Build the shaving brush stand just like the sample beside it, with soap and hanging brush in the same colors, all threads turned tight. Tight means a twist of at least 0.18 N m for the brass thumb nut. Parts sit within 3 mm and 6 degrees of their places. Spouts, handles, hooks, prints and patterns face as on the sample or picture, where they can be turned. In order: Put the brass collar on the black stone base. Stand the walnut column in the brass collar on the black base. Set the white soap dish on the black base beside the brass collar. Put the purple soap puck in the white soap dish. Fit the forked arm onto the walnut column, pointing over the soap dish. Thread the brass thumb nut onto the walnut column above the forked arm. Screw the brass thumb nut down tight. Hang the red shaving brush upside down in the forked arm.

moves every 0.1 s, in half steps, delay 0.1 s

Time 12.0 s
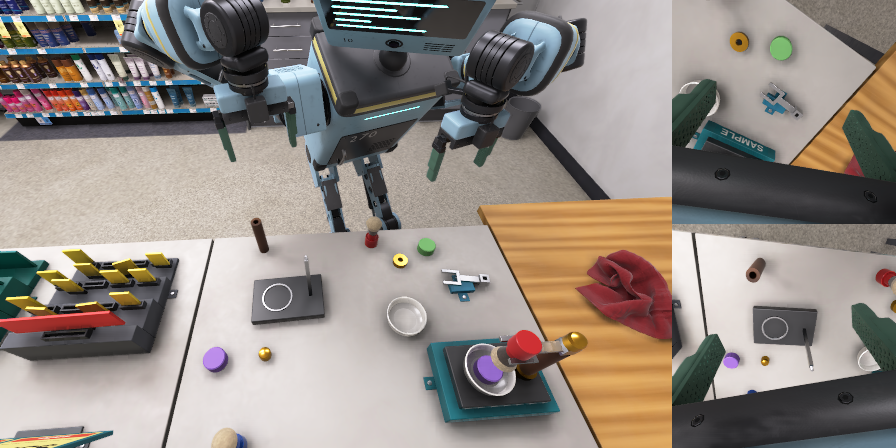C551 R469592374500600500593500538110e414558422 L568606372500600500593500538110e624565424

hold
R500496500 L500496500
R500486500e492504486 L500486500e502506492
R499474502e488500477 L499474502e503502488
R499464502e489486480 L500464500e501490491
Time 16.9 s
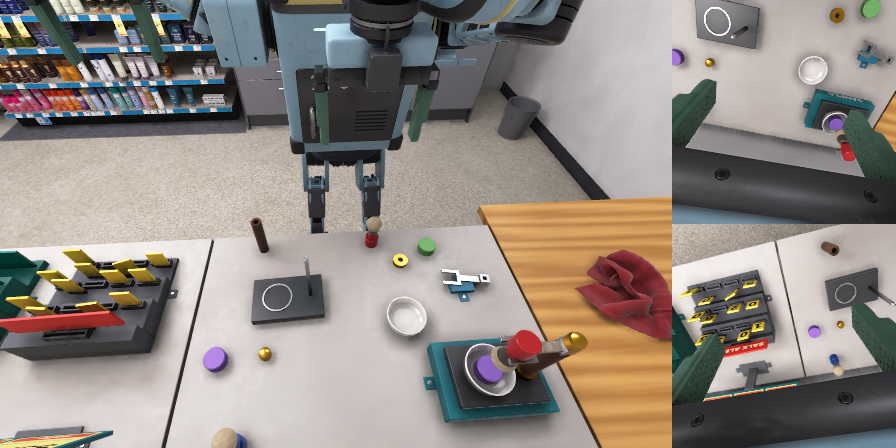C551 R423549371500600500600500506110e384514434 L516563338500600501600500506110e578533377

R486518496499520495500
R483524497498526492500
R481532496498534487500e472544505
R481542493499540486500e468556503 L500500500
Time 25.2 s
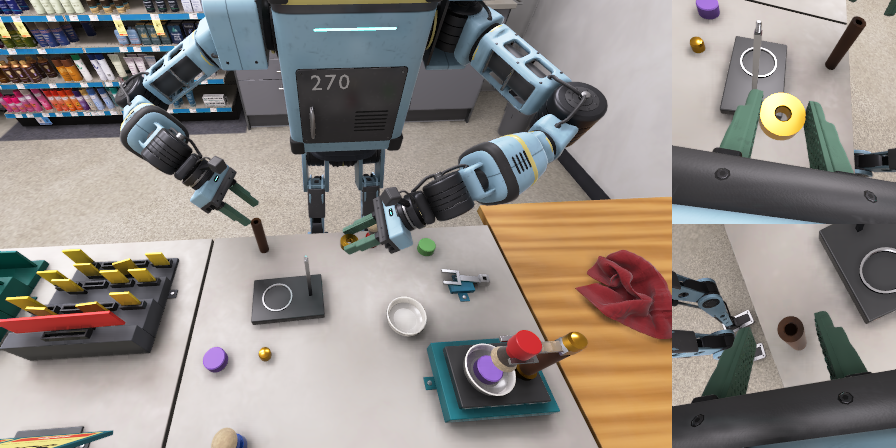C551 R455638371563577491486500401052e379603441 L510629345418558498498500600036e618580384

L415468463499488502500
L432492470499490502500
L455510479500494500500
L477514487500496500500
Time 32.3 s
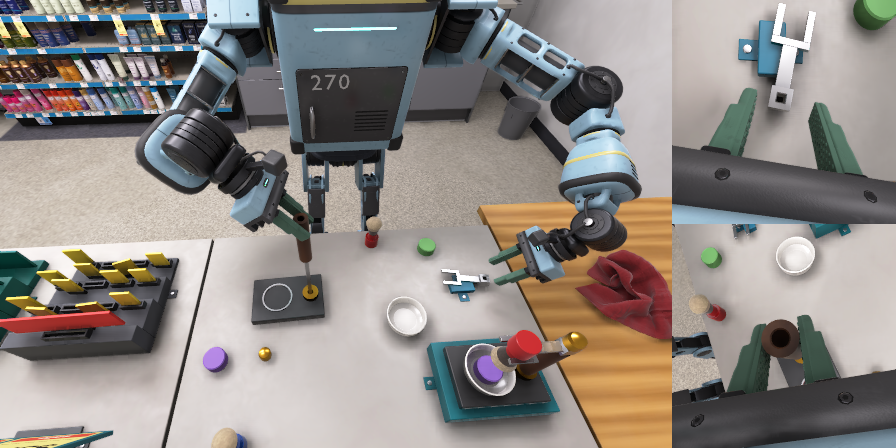C551 R493606334563577492487500401024e414605386 L600661344443582507511500599046e644584410

R500554500
R500570500
R499580502
R499586502
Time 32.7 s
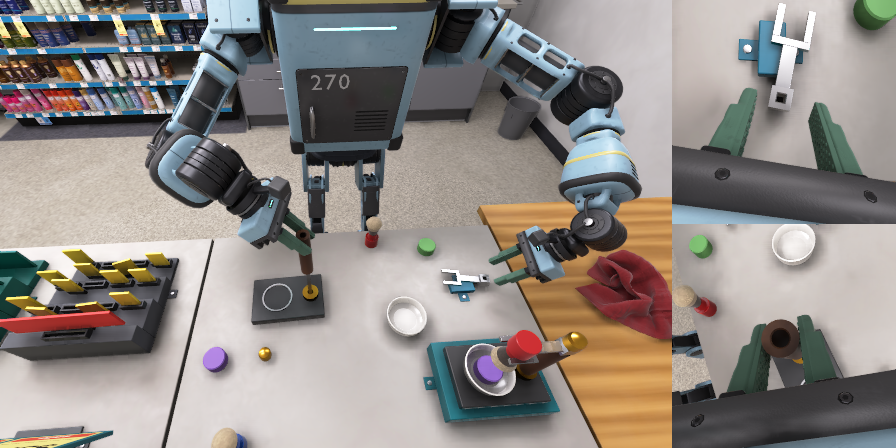C551 R493617333563577492487500401024e413610391 L600661344443582507511500599046e644584410

R500586500
R499582502
R499570502
R499550502
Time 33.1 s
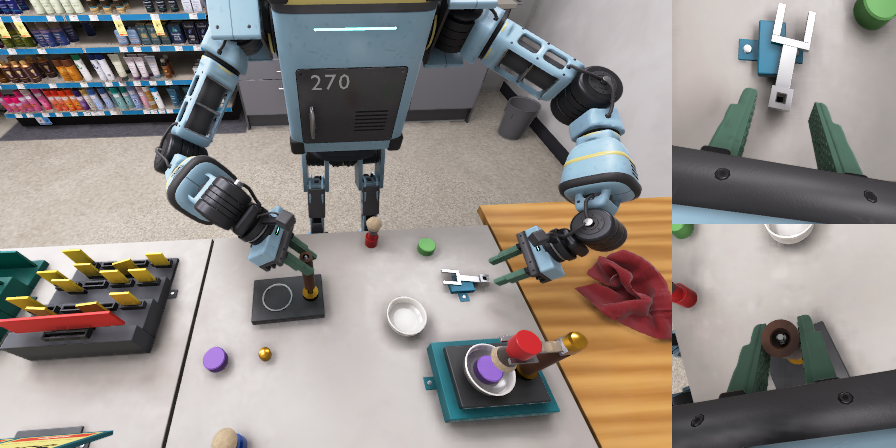C551 R493635334563577492487500401024e413617397 L600661344443582507511500599046e644584410

R499530502
R497514501
R499506502500500500513
hold
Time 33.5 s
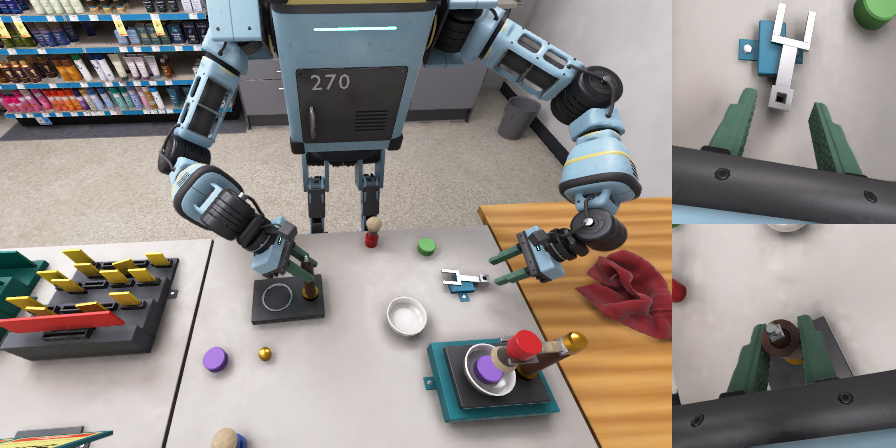C551 R493642333563577492487500401025e413619399 L600660344443582506511500599046e644584410

hold
hold
R498496499
R493492500
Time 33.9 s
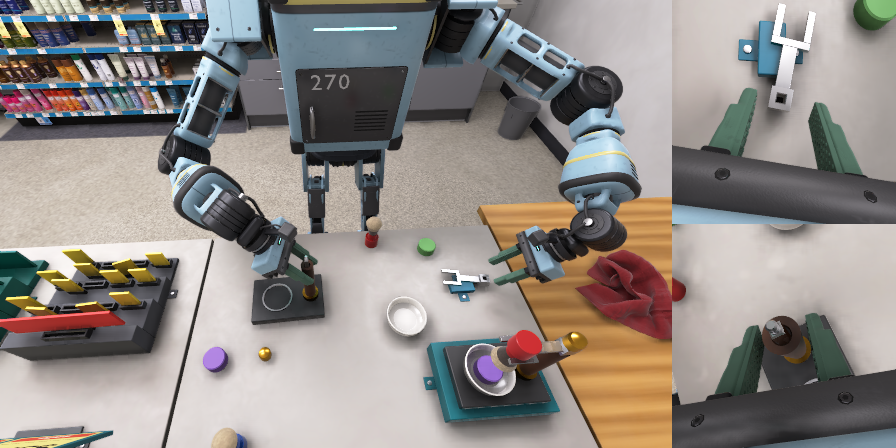C551 R493643334563577492487500401037e413619399 L600661344443582507511500599046e644584410

R483486502
R465476505e480492507
R453468505502500501540
R468468503502504501540
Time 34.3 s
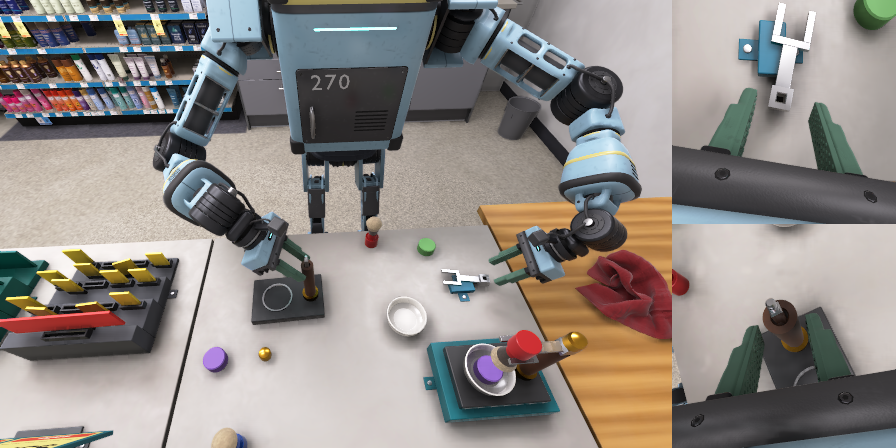C551 R487639334563577492487501401037e411618400 L600661344443582507511500599046e644584410

R497472498500510500540
R538480490501518503540
R575480481501528503540
R599482476501534503526
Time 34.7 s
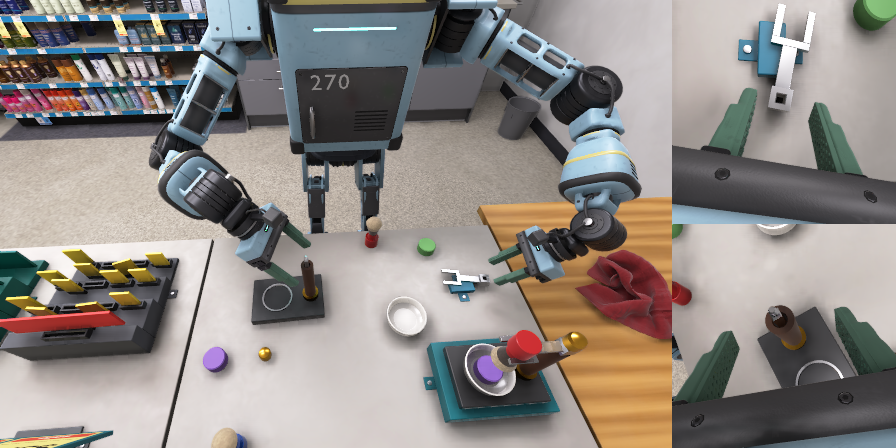C551 R487634334562578487479501402083e409616399 L600660344443582507511500599046e644584410

R606486476500536504500
R606498476501536505500e596516465
R604514476502538504500
R600536479501536503500
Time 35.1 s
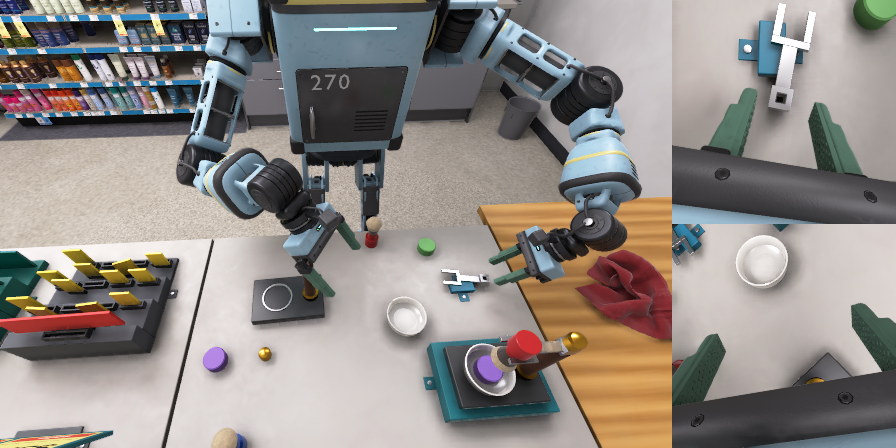C551 R512632328552580471451500413109e427619391 L600661344443582507511500599046e644584410

R594554480501534503500
R587568481502532501500
R582574482502530501500
R573576485501526503500e569496496
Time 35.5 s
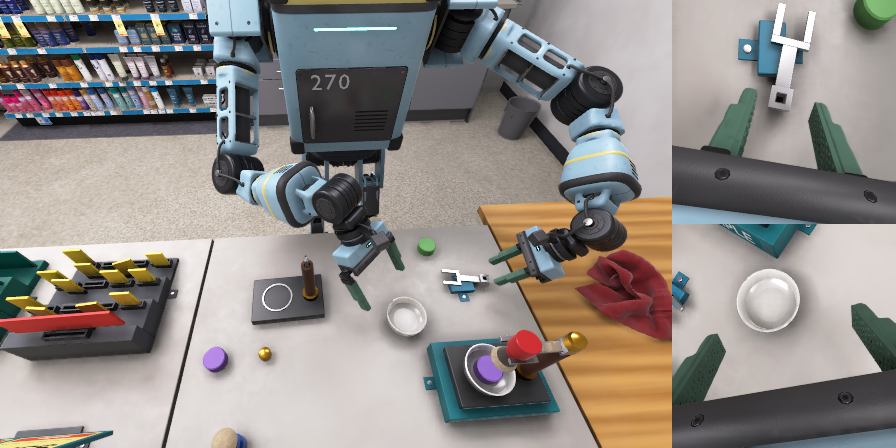C551 R530642324543581461433500426109e447622389 L600661344443582507511500599046e644584410

R564570489501522503500e549480482
R540548491502516501500e529480482
R516528496502508501500e513488489
R503512499e502494497
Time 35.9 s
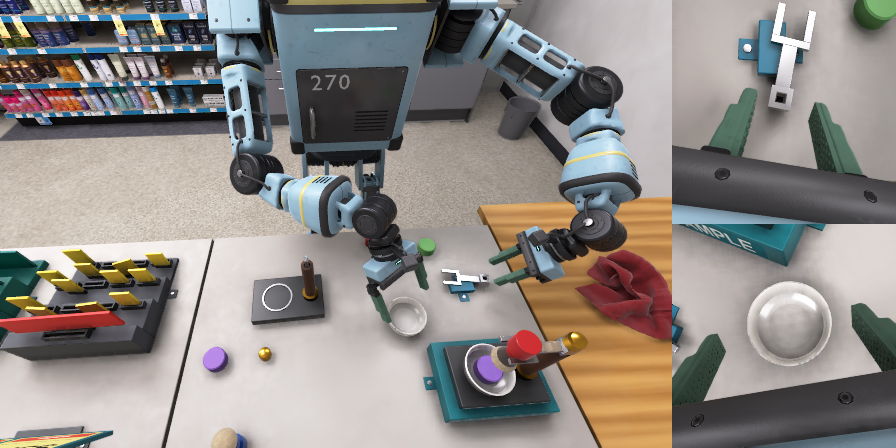C551 R544656321535582455421500438109e459620387 L600661344443582507511500599046e644585410

Re498498499
hold
hold
R500506496
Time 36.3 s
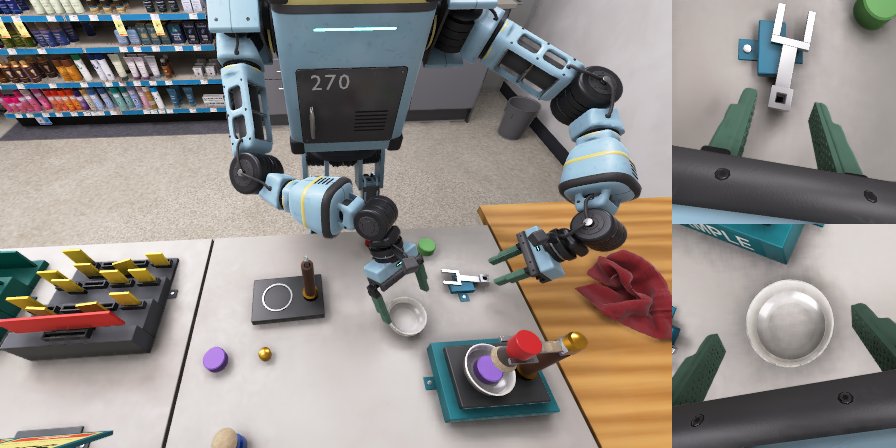C551 R544657321534582455421499439109e460619386 L600661344443582507511500599046e644585410

R501514494e500492493
R506528490501502498500e502488489
R506538485e508492493
R507542488
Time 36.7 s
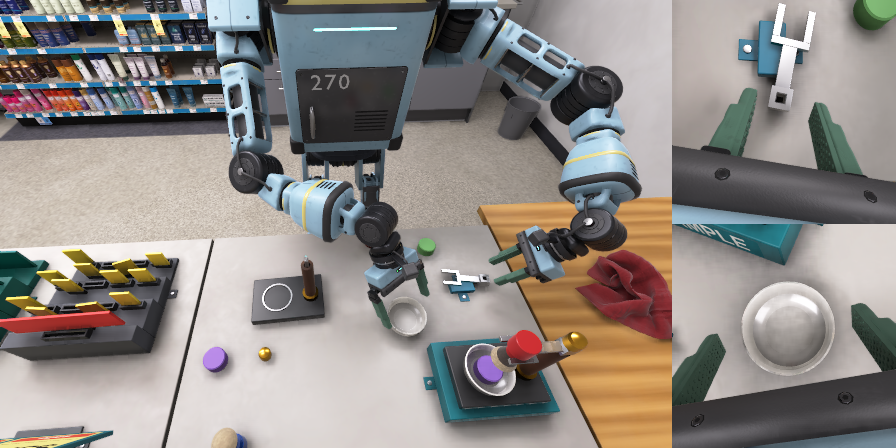C551 R545661319534582455420500439109e460618385 L600661344443582507511500599046e644584410

R506534490
R503522495
R503510499e502494497
hold
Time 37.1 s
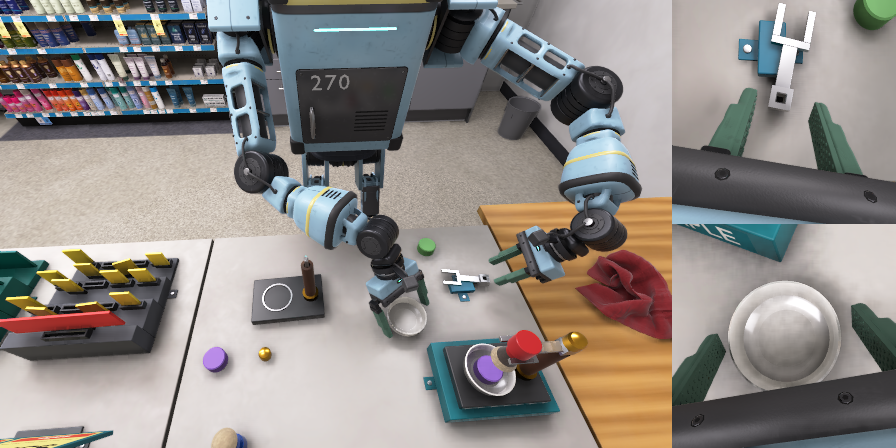C551 R546667317534582455420500439109e463618386 L600661344443582507511500599046e644585410

hold
hold
R500502500500500500476
hold
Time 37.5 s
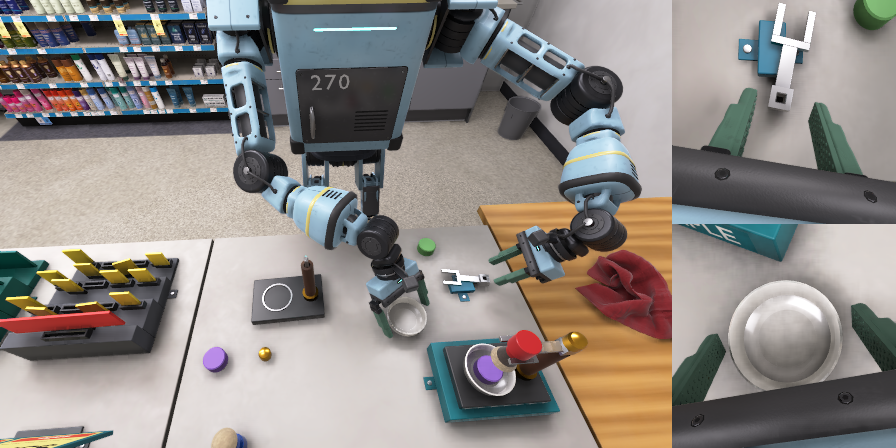C551 R546668317535582455420500439109e463617385 L600661344443582507511500599046e644585410

hold
hold
R500498500
R500492500
R500478500
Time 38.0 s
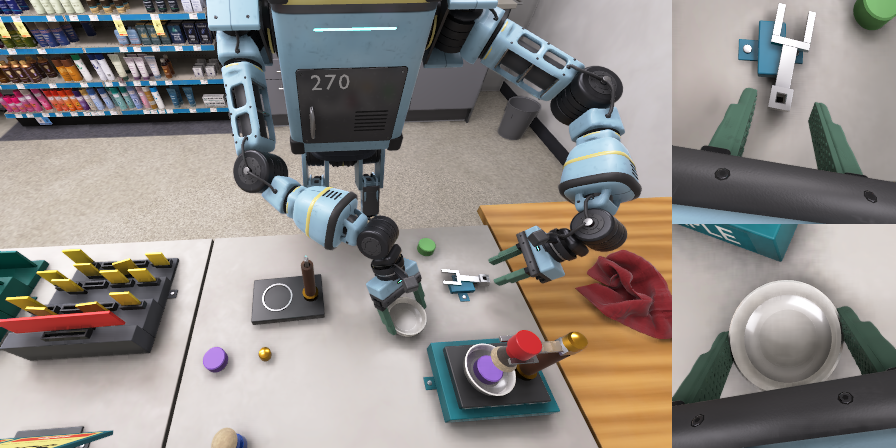C551 R546668317535582455420500439087e463617385 L600661344443582507511500599046e644585410

R500460500
R493440500
R481420501
R460412505
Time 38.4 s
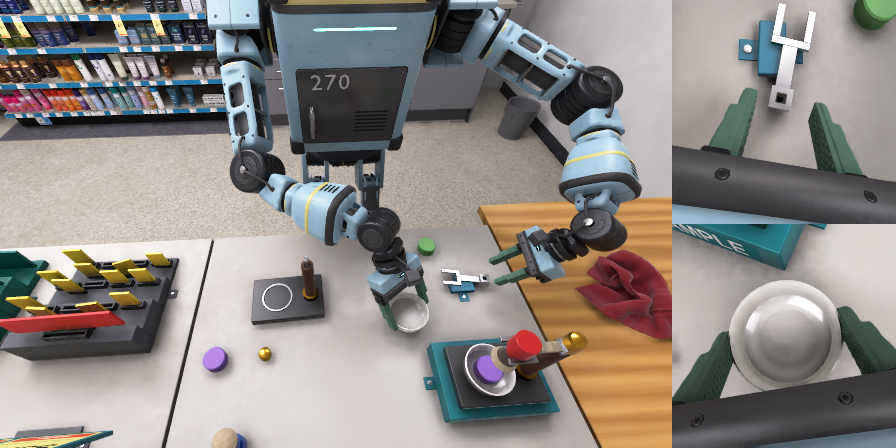C551 R546660317535582455420500439087e461615383 L600661344443582507511500599046e644584410

R441414510
R424418512
R416422514
R414424513
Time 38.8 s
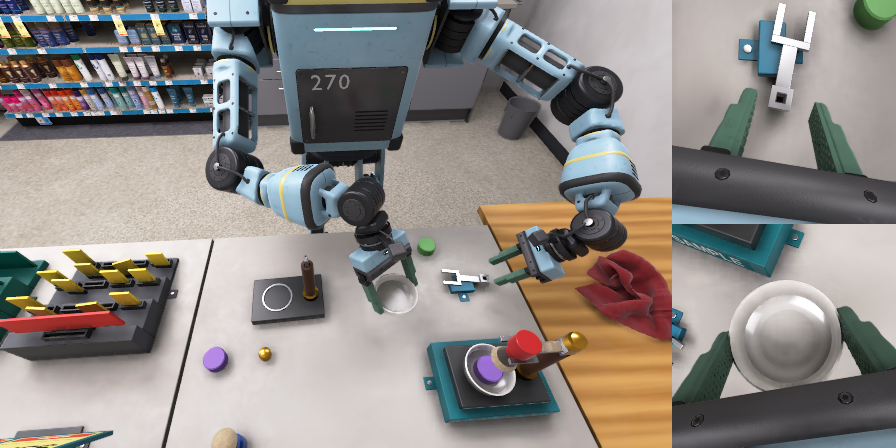C551 R534641319535582454420500439087e448612380 L600661344443582507511500599046e644584410

R414424513
R414424513
R413426515
R410430515
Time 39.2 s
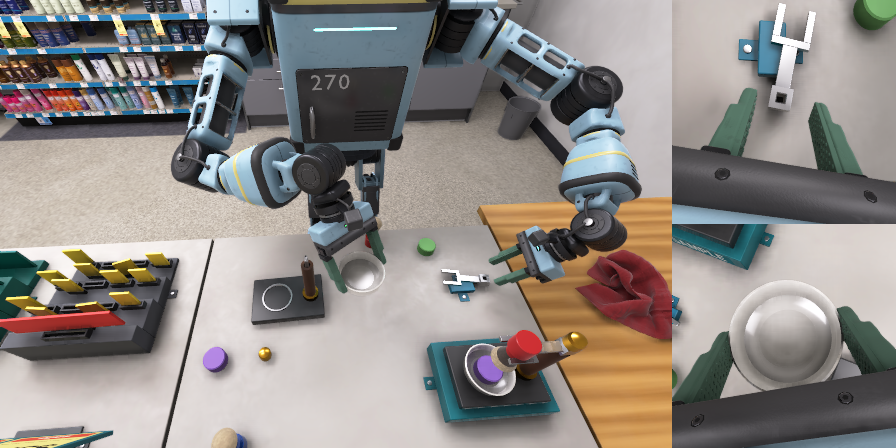C551 R515625322535582454420500439087e431607380 L600661344443582507511500599046e644584410

R406436515
R399452516
R392472516
R393498517
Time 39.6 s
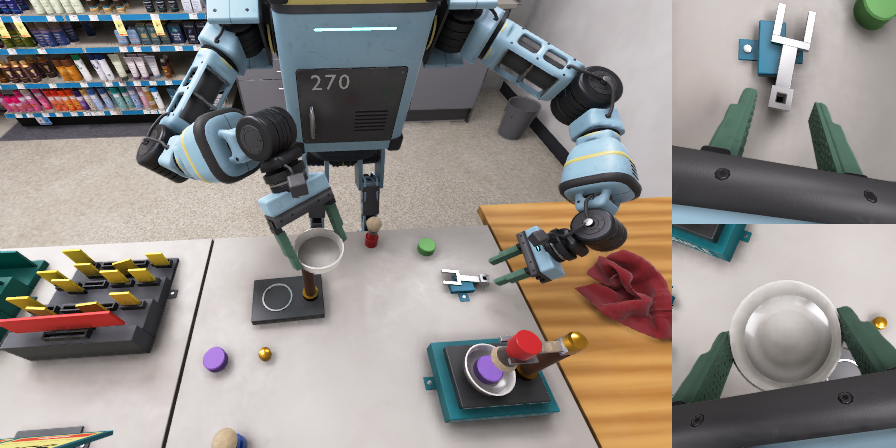C551 R495611326535582454420500439087e415601383 L600661344443582507511500599046e644584410

R400518517
R420544514
R448568510
R474586506
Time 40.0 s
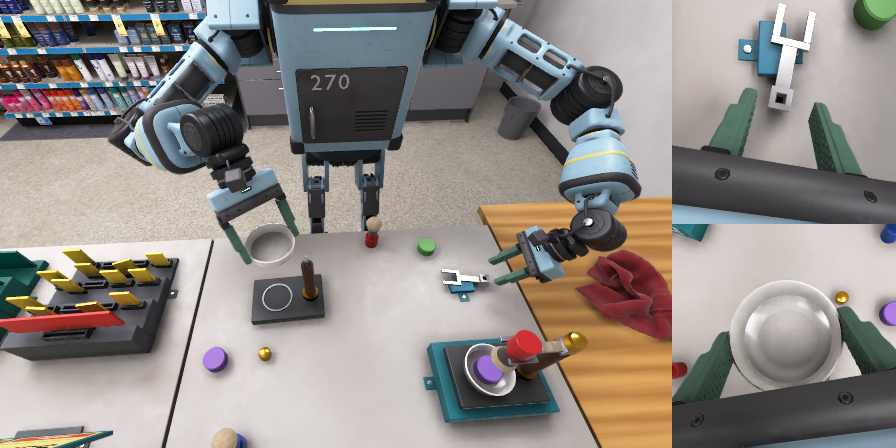C551 R476613329535582455420500439087e397600396 L600661344443582507511500599046e644584410

R490592501
R497594501
R499596502
R499596502
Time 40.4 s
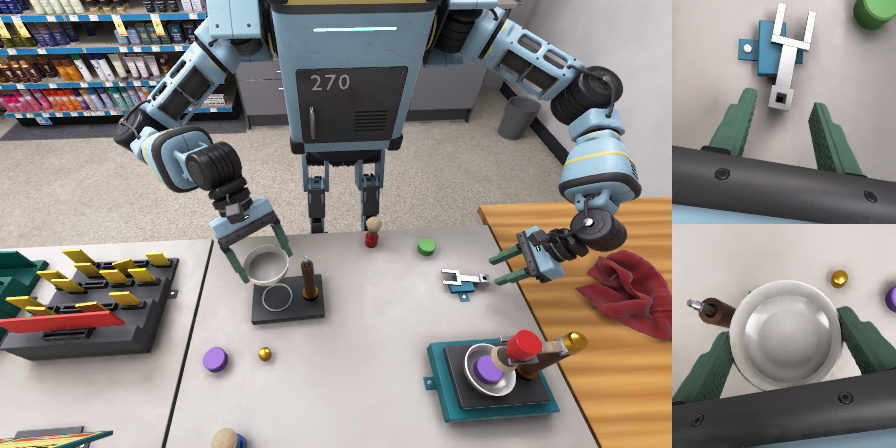C551 R471632330535582455421500439087e395606404 L600661344443582507511500599046e644584410

R500590500
R501574503
R499550502
R500528500
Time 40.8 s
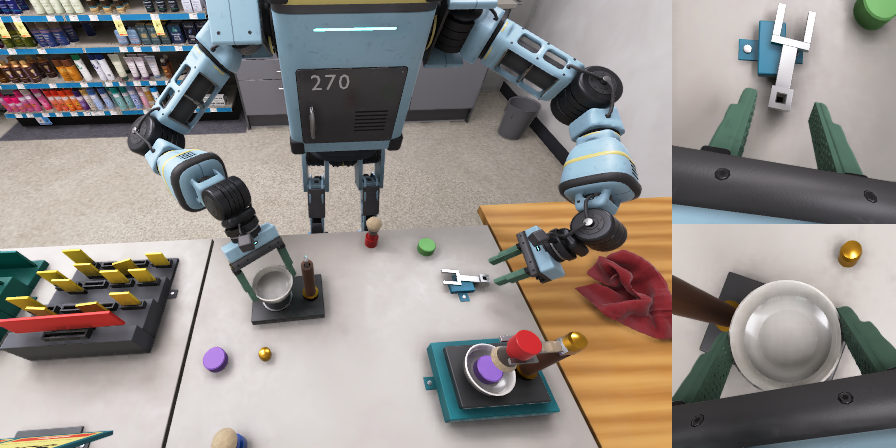C551 R471654330535582455421500439087e396612409 L600661344443582507511500599046e644584410

hold
hold
hold
hold
hold
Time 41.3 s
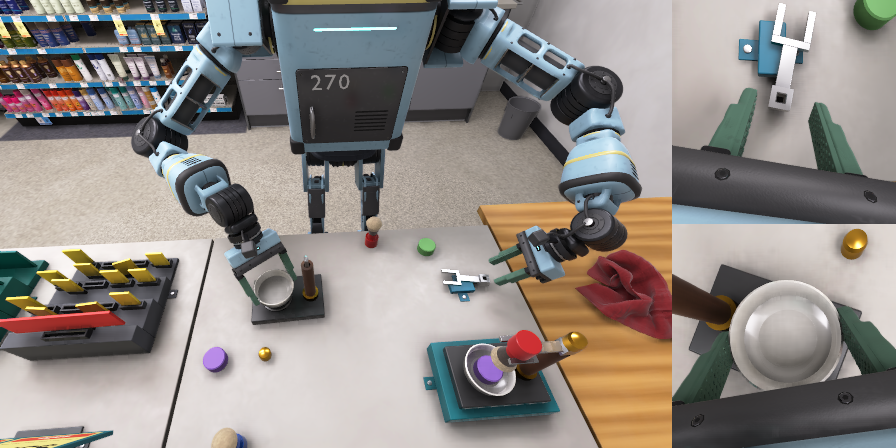C551 R471657330535582455421500439087e397613410 L600661344443582507511500599046e644584410

R500500500
R499506502501500503500
R499512502
R500516500
R500520500
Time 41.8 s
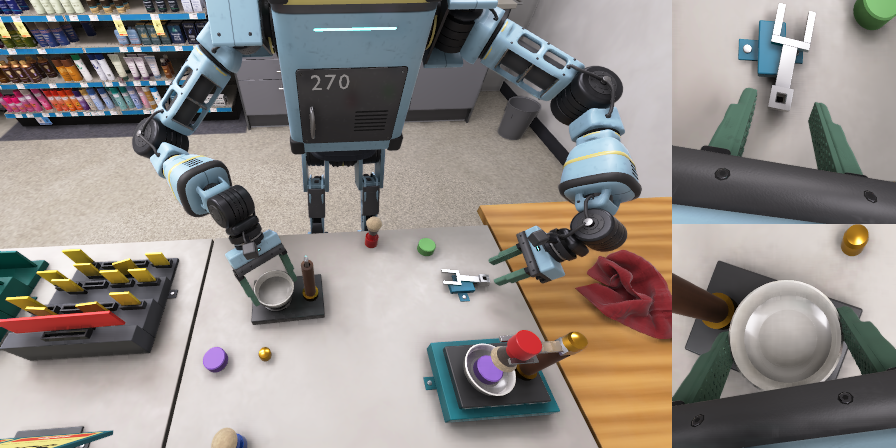C551 R471659330534583455421500439087e398614410 L600661344443582507511500599046e644584410

R500518500
R500514500
hold
R500504500500500500514
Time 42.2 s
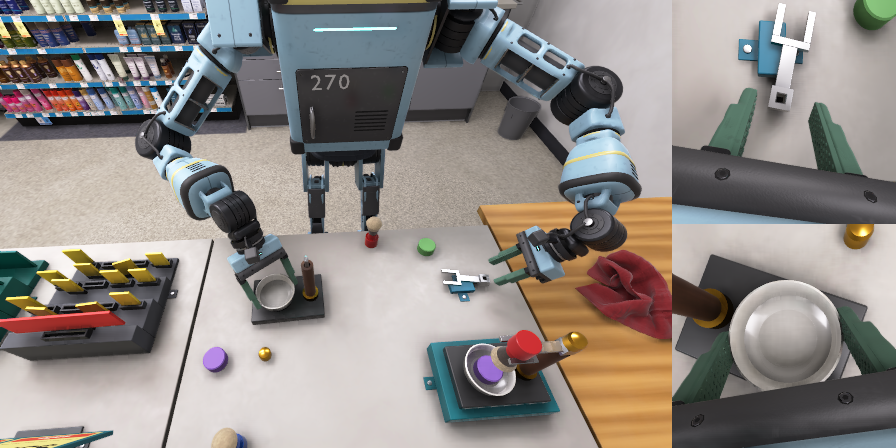C551 R471663330534583455421500439087e398615410 L600661344443582507511500599046e644584410

hold
hold
hold
R500498500
R499492502
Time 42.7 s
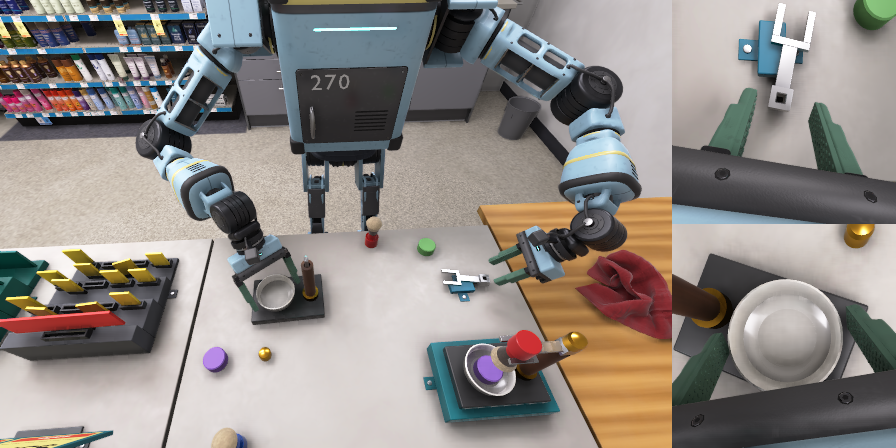C551 R471663330534583455421500439101e398615410 L600661344443582507511500599046e644584410

R498484503
R493468508
R491456508500500500472
R485460498502502501500
